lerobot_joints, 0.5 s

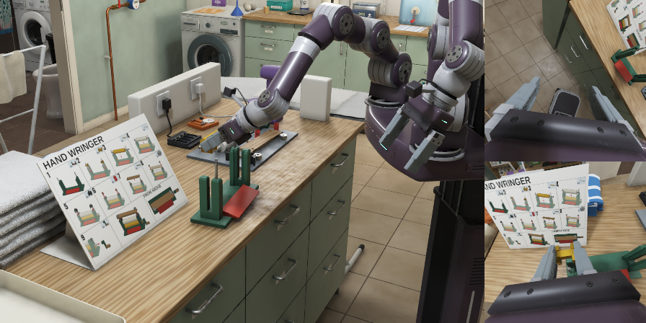R joints -34 46 12 81 99 -45 125, 611 -8 246, 71 -37 -60, -46 -89 1, 34. L joints 73 -10 2 140 39 49 95, 232 378 364, 49 -5 -87, 20 -97 16, 94. Torso joints 850. Base. Camera 677 1458 836, -10 -91 -40, -99 10 0
{"right_j1.pos": -33.8, "right_j2.pos": 45.5, "right_j3.pos": 12.0, "right_j4.pos": 81.0, "right_j5.pos": 98.8, "right_j6.pos": -45.2, "right_j7.pos": 124.8, "right_grip.pos": 36, "left_j1.pos": 72.6, "left_j2.pos": -10.4, "left_j3.pos": 1.6, "left_j4.pos": 140.1, "left_j5.pos": 39.3, "left_j6.pos": 49.3, "left_j7.pos": 95.2, "left_grip.pos": 100, "t1.pos": 850.2, "forward.pos": 0.0, "left.pos": 0.0, "turn_left.pos": 0.0}

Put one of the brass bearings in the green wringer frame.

{"right_j1.pos": -33.7, "right_j2.pos": 50.7, "right_j3.pos": 15.5, "right_j4.pos": 77.7, "right_j5.pos": 92.5, "right_j6.pos": -44.0, "right_j7.pos": 133.5, "right_grip.pos": 0, "left_j1.pos": 72.6, "left_j2.pos": -10.4, "left_j3.pos": 1.6, "left_j4.pos": 140.1, "left_j5.pos": 39.3, "left_j6.pos": 49.3, "left_j7.pos": 95.2, "left_grip.pos": 100, "t1.pos": 850.2, "forward.pos": -0.1, "left.pos": -0.1, "turn_left.pos": 0.0}
